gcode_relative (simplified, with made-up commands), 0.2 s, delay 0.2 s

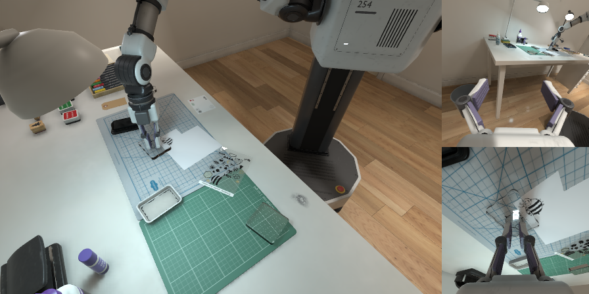R 508 -607 36, 16 6 -99, -35 94 0, 14. L 636 367 89, 34 -94 -7, -93 -34 14, 96. Camera 934 -298 532, -66 -15 -73, -21 98 -1

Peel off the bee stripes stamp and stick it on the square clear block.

T1 G91 G1 X4.0 Y12.4 Z9.7 A0.4 B-0.4 C3.3 S38.9
